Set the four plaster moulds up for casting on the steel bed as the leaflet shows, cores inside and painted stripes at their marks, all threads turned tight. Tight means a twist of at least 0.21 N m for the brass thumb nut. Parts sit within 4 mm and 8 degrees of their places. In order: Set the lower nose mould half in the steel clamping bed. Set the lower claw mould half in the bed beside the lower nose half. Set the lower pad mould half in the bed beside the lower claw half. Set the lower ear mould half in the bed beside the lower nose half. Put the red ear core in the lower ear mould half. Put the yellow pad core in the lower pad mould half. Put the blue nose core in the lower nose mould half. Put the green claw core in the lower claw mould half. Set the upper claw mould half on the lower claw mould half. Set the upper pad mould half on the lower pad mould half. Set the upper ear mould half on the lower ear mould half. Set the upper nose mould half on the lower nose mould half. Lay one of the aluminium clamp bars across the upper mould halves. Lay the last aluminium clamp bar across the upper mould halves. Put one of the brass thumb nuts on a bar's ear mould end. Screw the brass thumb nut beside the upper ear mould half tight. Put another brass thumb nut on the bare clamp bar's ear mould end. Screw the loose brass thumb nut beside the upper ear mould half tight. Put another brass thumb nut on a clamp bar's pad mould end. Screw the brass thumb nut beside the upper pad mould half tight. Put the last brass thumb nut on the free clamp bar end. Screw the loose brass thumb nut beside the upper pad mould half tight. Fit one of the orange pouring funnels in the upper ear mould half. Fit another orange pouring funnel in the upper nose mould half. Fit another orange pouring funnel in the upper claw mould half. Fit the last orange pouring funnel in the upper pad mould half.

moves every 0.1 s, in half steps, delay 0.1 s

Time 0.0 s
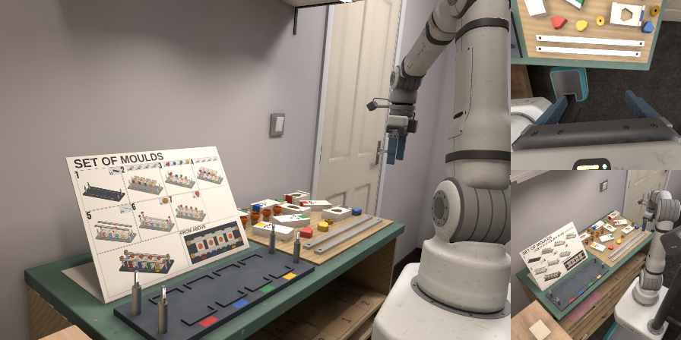C511 R605542523500600500553500585110e601449437

hold
B497500496
B489500486
B478501470
R506498497 B467501453
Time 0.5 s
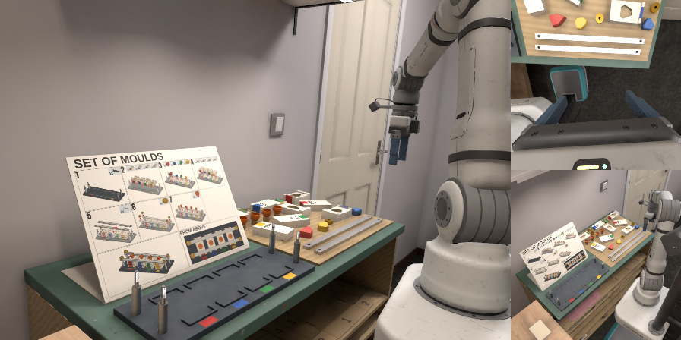C511 R609542521501600500554500584110e603449436

B459501439
R504500500 B454502426
B451503416
B452503413
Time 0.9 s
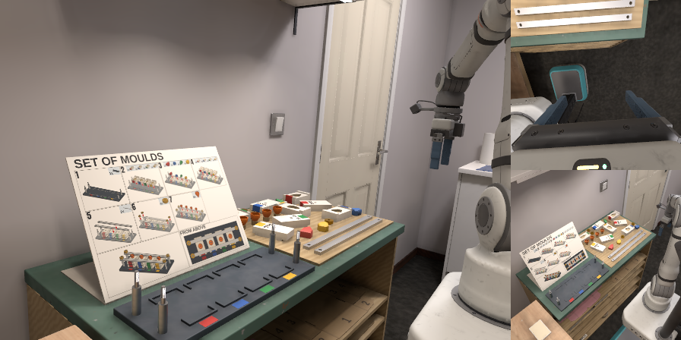C511 R637542510500600500564500577110e619449427

B456503414
B464504420
B471506437
B481507458
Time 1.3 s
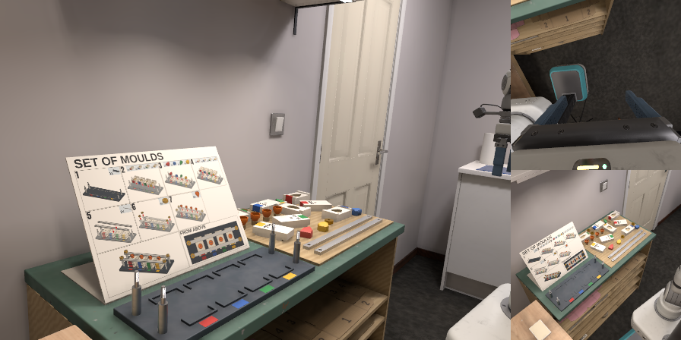C511 R672542496500600500576500565110e640449416

R496500502 B493507477
R496502506 B504508484
B512509473
B519508453
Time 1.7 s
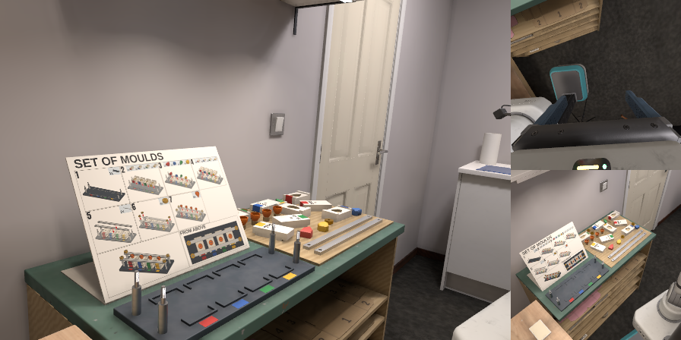C511 R678542493500600500579500561110e645449414

B526507428
B532505405
R502502500 B537503389
R502500498500502500500 B538502378
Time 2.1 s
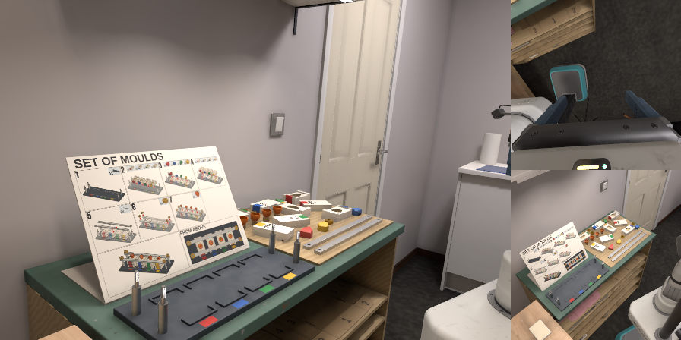C511 R682542499500600500584500553110e641449423

R502500498 B538500373
B536499375
B532497386
B526496403
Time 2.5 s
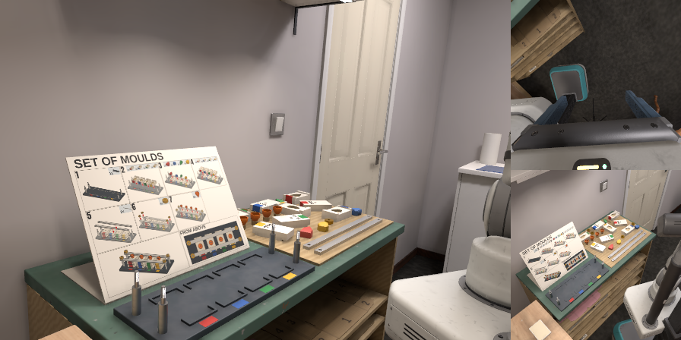C511 R696542501500600500594500533110e640449435

B518494424
R500498498 B510492451
R500500502500498500500 B503491478
R498500502 B503490500
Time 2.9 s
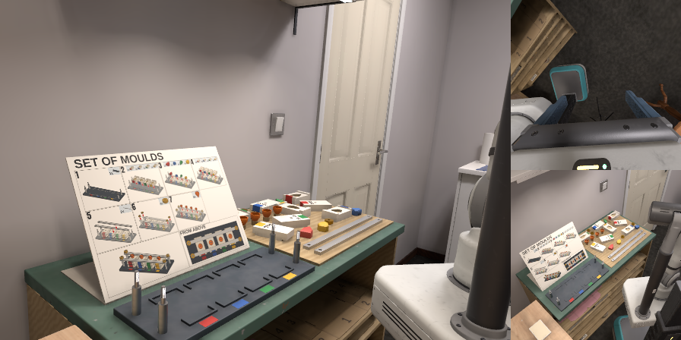C511 R707542496500600500598500519110e641449440

R496500502 B506490518
R498500504 B510490538
B513491562
R498500502 B516491583
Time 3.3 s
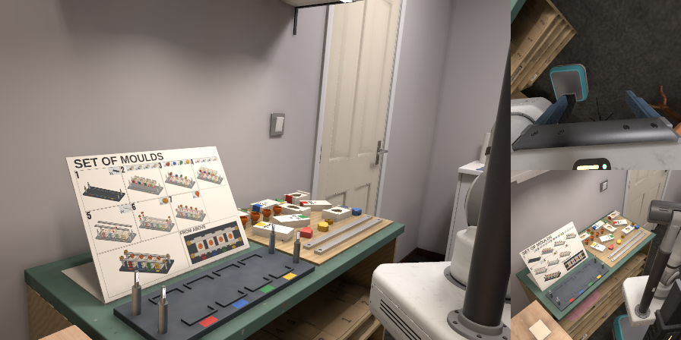C511 R704542501500600500598500522110e641449443

B518492602
B520493616
R500500500500498500500 B521493626
R500500500 B522495632
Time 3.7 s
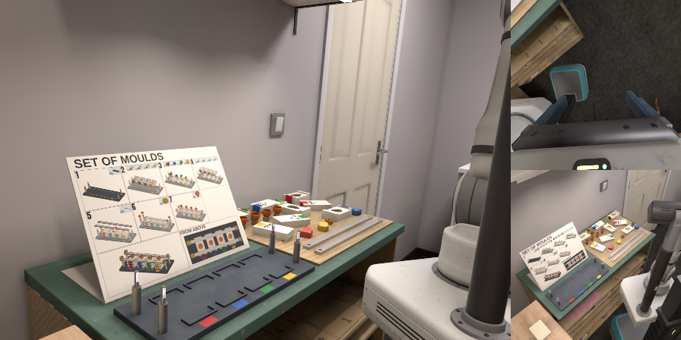C511 R687542518500600500593500537110e634449450

B522495635
B520494633
B521498625
B521500614
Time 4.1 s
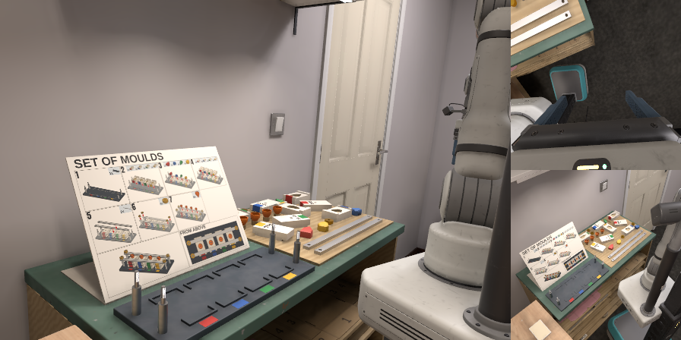C511 R660542537500600500582500558110e624449459

B515495598
B512496579
R508500499 B510501552
R490498497 B507500538
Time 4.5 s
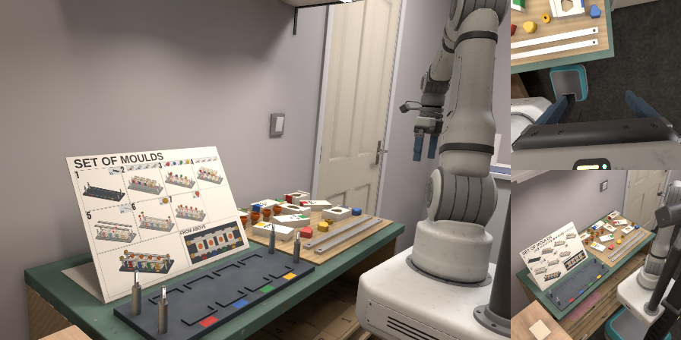C511 R634542547500600500568500573110e613449464

R506500499500502500500
hold
hold
hold
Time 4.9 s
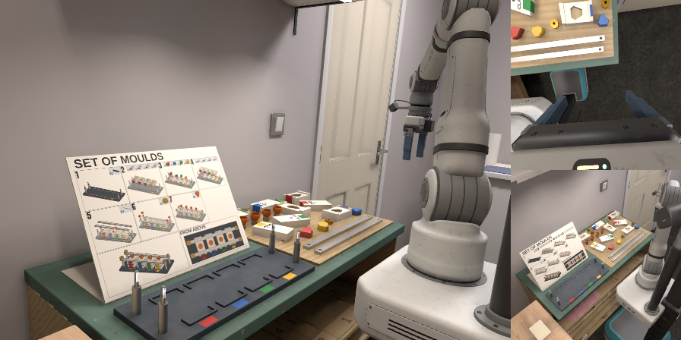C511 R628542548500600500566500575110e611449464

R504500502
hold
hold
hold
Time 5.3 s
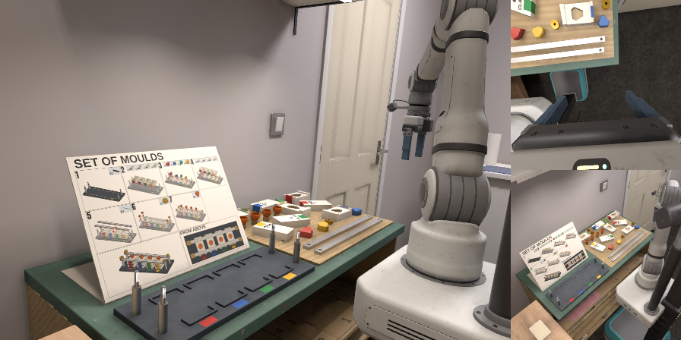C511 R628542548500600500566500575110e610449465

hold
hold
R485510507500488500460 B500500500
R468522517500470500460
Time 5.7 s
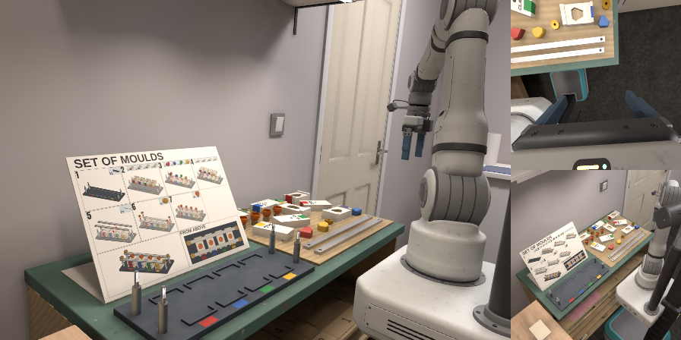C511 R627542549500600500565500576110e610449465

R445540531500448500460
R426552540500432500462
R414564547500422500500
R410572549500418500500
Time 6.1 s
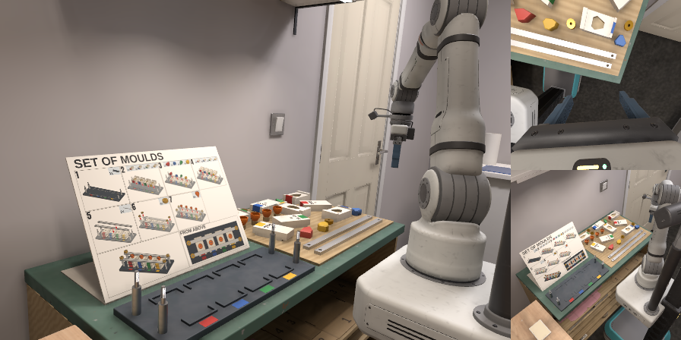C511 R615551555501600499530500595082e609451472

R407576550500416502500
R408580548502414502500
R410586549502416502500
R414590545502422500500
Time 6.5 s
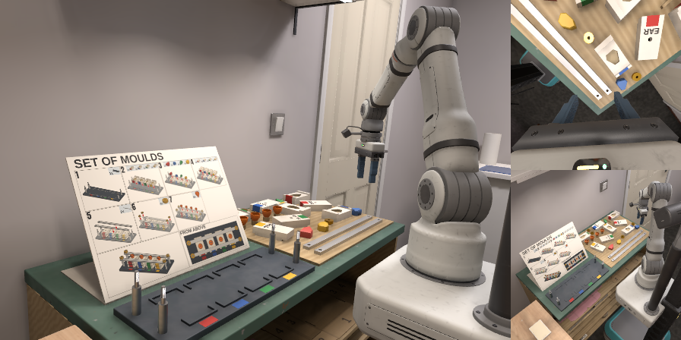C511 R596567566500600500469500595067e603457487

R426592542500432500500
R439588533500442502500
R460574523502460502500
R479556512502478500500
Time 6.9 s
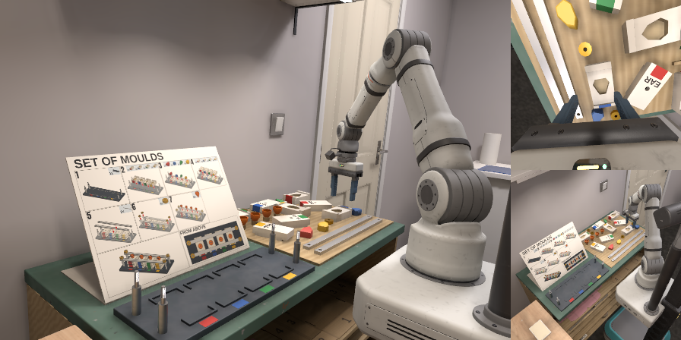C511 R581586574500600499430501571067e595467503

R492534505502492500500
R496518502
R500506500
hold
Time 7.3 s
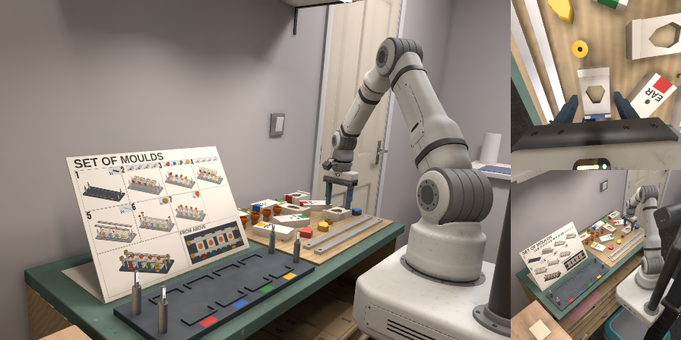C511 R580592575500600500425500567067e592472508

hold
hold
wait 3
R500516500
R500534500
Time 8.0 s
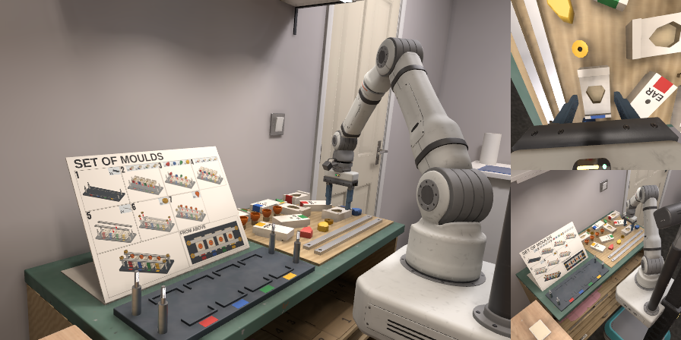C511 R580593575500600500426500567067e592472508

R500542500498500500500
R500534500
R500520500
hold
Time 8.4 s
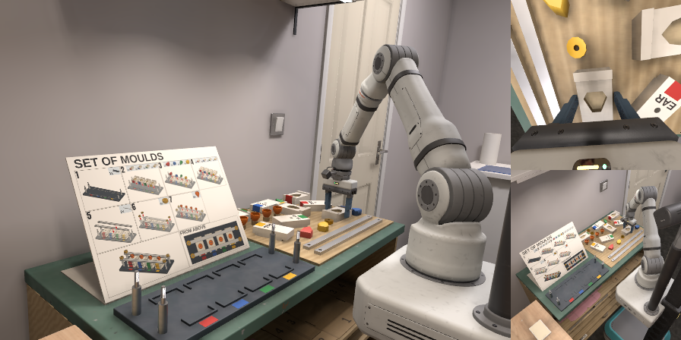C511 R580600575500600499426501567067e592476512

hold
hold
R500500498500500500485
hold
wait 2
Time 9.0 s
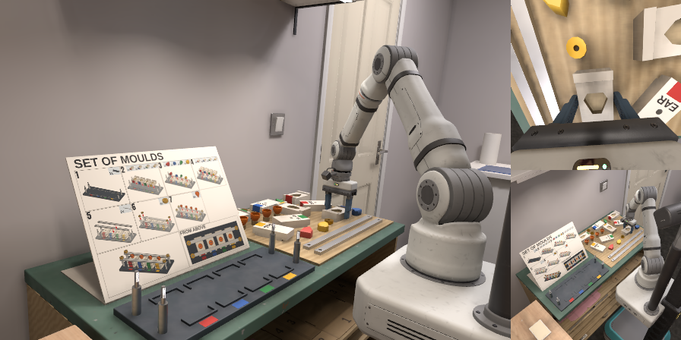C511 R580601575500600499426501567062e591476512

hold
hold
R500488500500500500493
R498466498500500500504
R488438481500506500500
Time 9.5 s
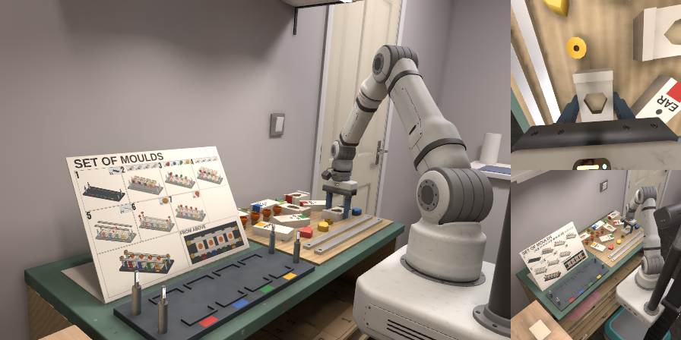C511 R580600575500600499426500567058e592476512

R472416453500514500500
R454414428500522500500
R443428411500526500500
R436446400500530500500
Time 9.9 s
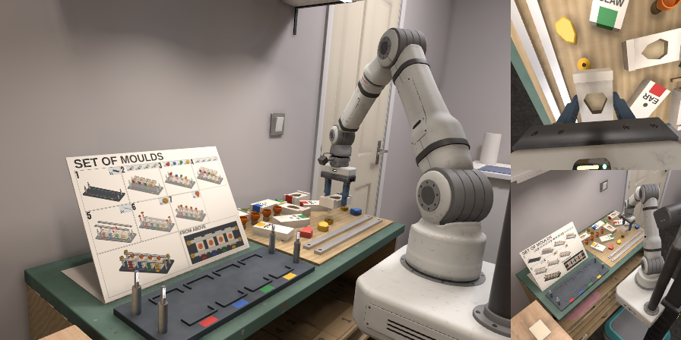C511 R574585567500600500432500573058e591466499

R433458394498532500500
R429466390498534502500
R429474388498534502500
R429480388498534500500
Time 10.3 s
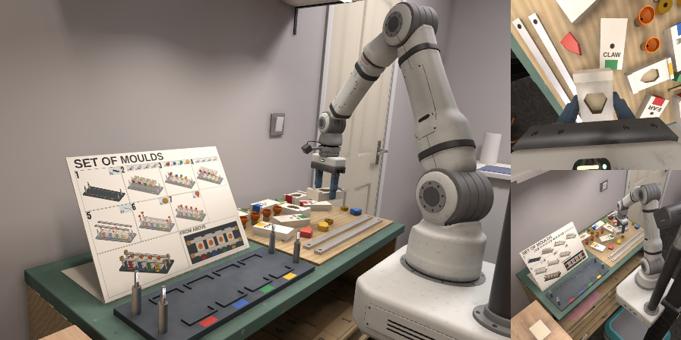C511 R560576545500600500450500587058e588456482

R429484388498534500500
R427488387500534500500
R427490385500534502500
R427494385498534502500
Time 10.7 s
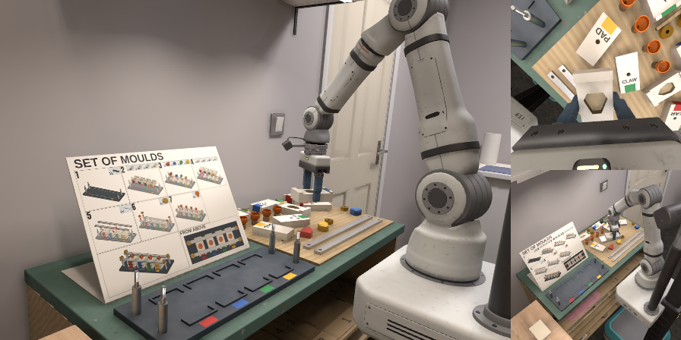C511 R545573522501600500473500596058e586451468

R427498387498534502500
R427502387498534500500
R427504385498534500500
R425508385498534502500
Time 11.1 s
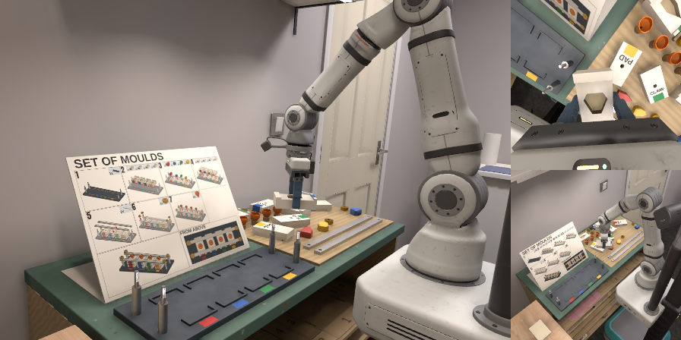C511 R530572499500600500497500600058e583450458

R425510387498534502500
R427514387498534500500
R427518385498534500500
R427522385500534502500
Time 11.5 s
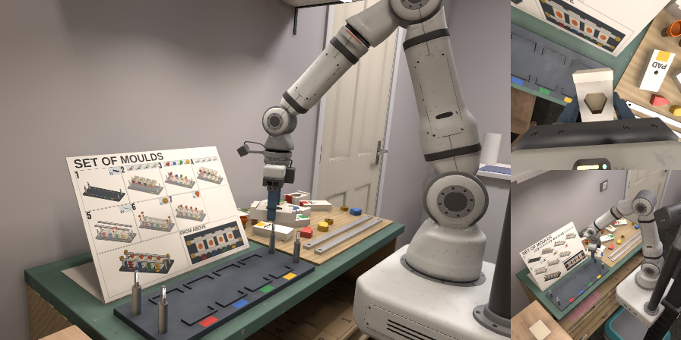C511 R515574475500600500522500598058e577451452

R427524387500534502500
R429530390498534500500
R429538392498534500500
R432548398498532502500
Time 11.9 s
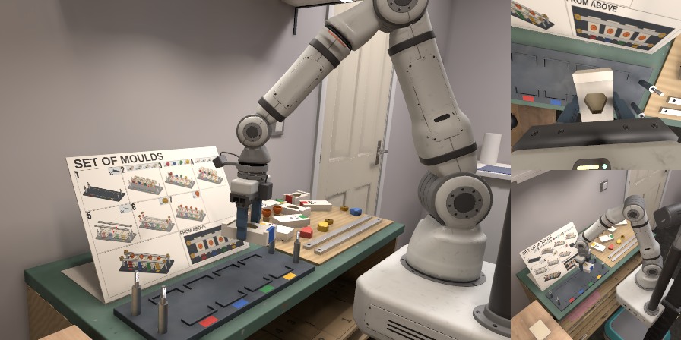C511 R500579452500600500545499589058e564455445

R442556407498528502500
R456556430498520500500
R470554455500512500500
R484542477500508502500
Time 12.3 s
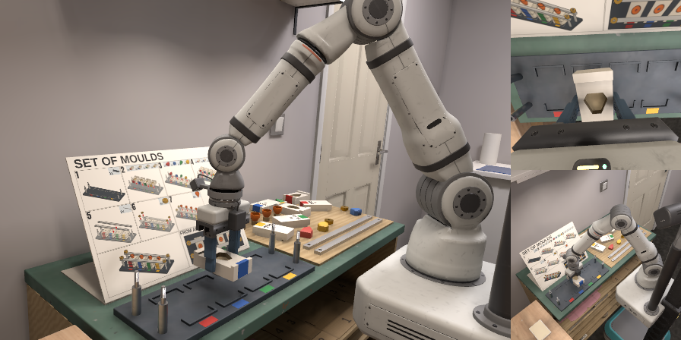C511 R488590434501600500561500579058e550463438

R495526492
R498510498
hold
hold
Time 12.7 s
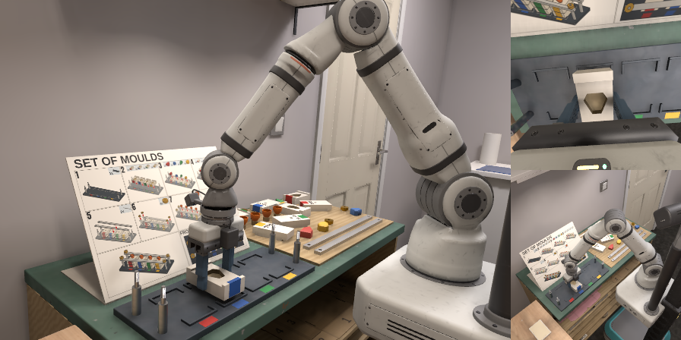C511 R486596431500600500564500577058e545466436

hold
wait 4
R502500504
R501504506500500498500
hold
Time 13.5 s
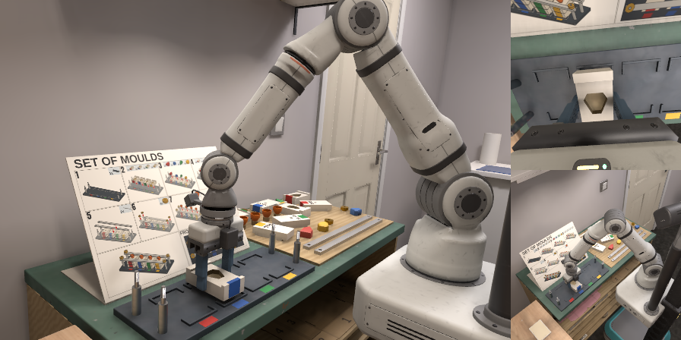C511 R486597431500600500564500577058e545466436

R500504502
R500506500
R500508500
R500508500
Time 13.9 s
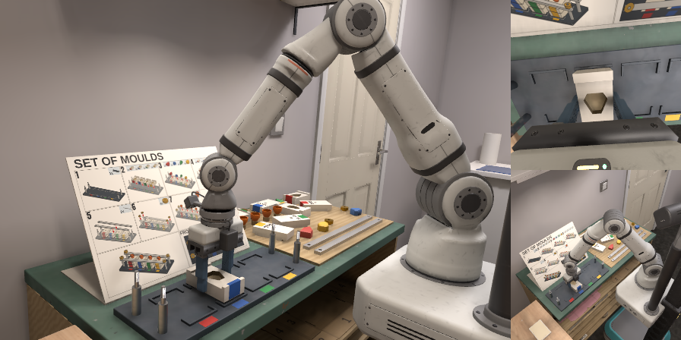C511 R486598432501600500564500577058e544467436

R502506500
R502504500
hold
hold
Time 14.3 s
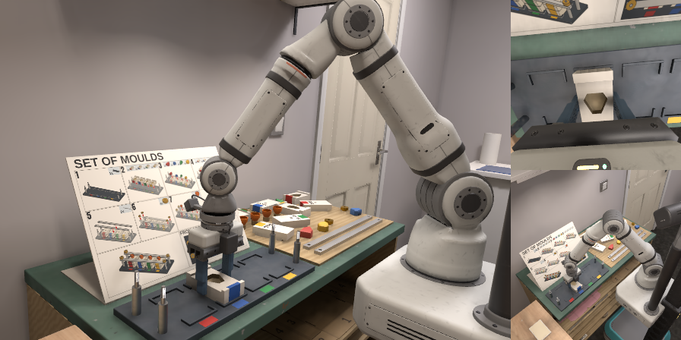C511 R486599432500600500564500577058e543468436

R500502500498500498510
R500502500498500500506
hold
hold
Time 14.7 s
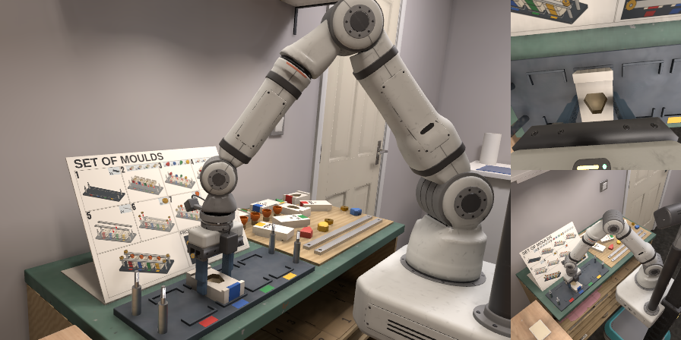C511 R486599432500600500564500577062e543468436

R500488500
R500468500
R500446500
R502434502
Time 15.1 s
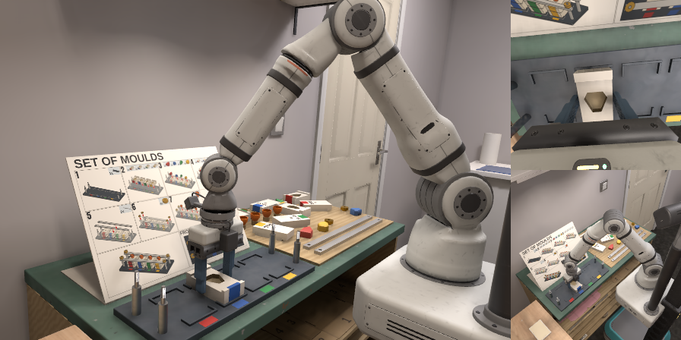C511 R486597432500600499564500577064e545467436

R516432521500492498500
R539438556500478498500
R559448587500468500500
R567462606500460500500
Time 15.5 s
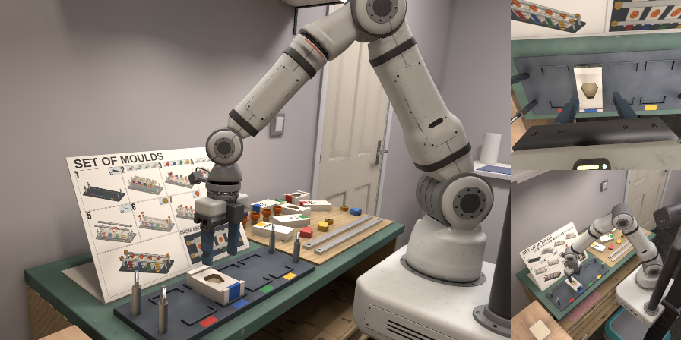C511 R490583437501600499559500581064e555460439

R565474614502456500500
R558482619502454500500
R550488625500452500500
R539492630500452500500
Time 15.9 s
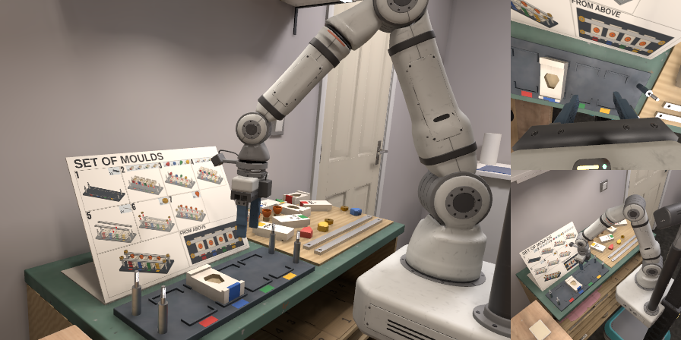C511 R503577460500600499532501595064e568453448

R525496635502450500500
R513500636502450500500
R500504637502448500500
R488508638502448498500
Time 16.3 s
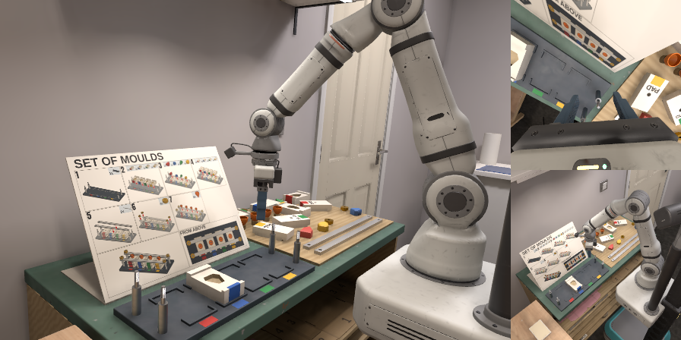C511 R509576487500600499496501600064e570454458

R477512634502450500500
R465516631502452500500
R455520629502452500500
R445524624502454500500
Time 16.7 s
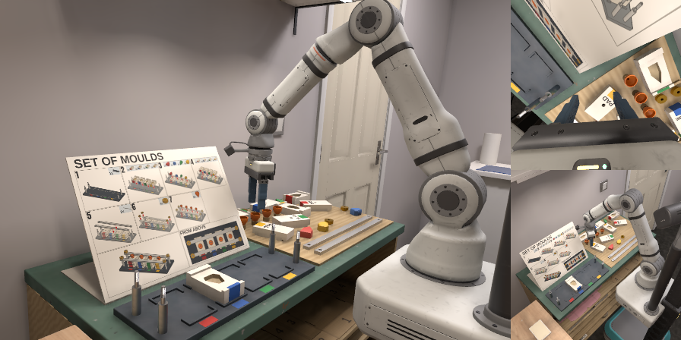C511 R506578514500600499461501592064e563461472

R440532613502458500500
R437538601502462500500
R445542580502470502500
R461542555502480502500
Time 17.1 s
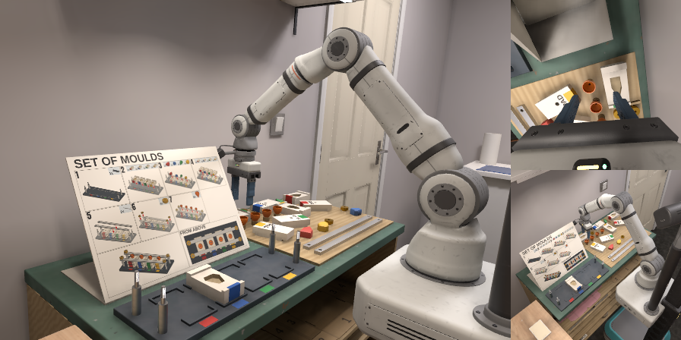C511 R494583538501600499435501576064e552475487

R477536530502488502500
R489524513
R496512504
hold
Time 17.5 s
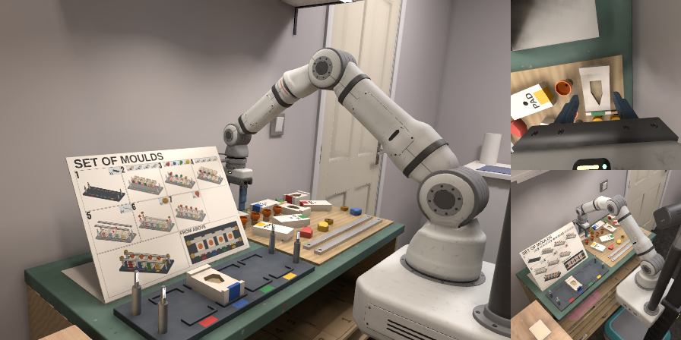C511 R489590546500600499427501569064e547483493

hold
hold
hold
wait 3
R500520498
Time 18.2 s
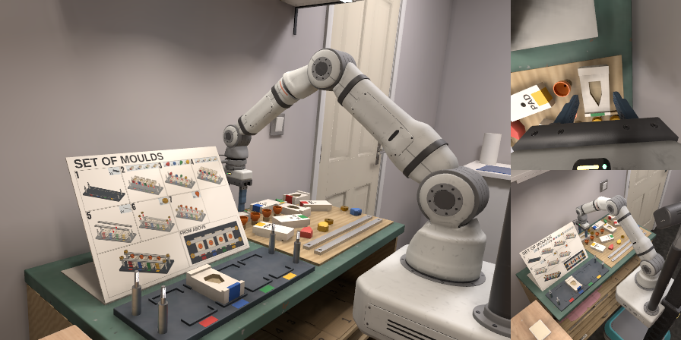C511 R489591546500600500427500569064e547483493

R500540498
R500548498
R498542500
R500526500
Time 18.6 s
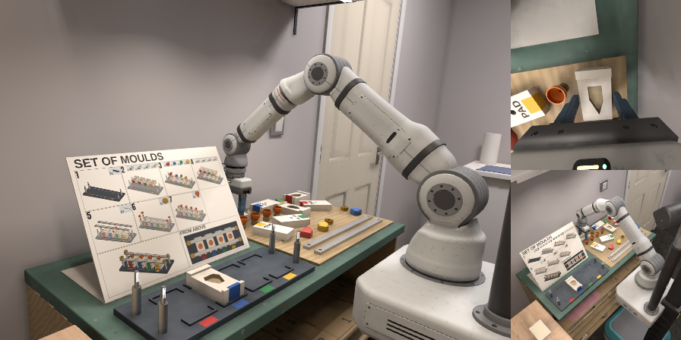C511 R489598546500600500427500569064e545486495

hold
hold
hold
hold
